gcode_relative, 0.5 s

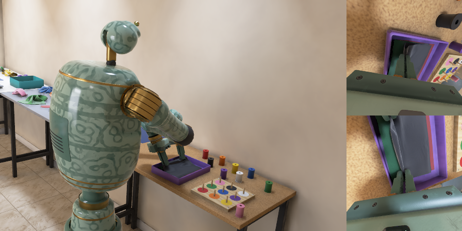R 405 39 29, 27 -34 -90, 14 -91 38, 8. L 530 59 29, 6 -39 -92, 15 -91 40, 3. Base. Camera -630 -1237 754, 61 74 -28, 78 -62 8

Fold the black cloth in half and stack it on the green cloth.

T1 G91 G1 X-1.2 Y3.3 Z-2.7 A0.0 B0.0 C0.0 S4.9
T2 G91 G1 X-0.4 Y1.9 Z-3.5 A0.0 B0.0 C0.0 S4.5
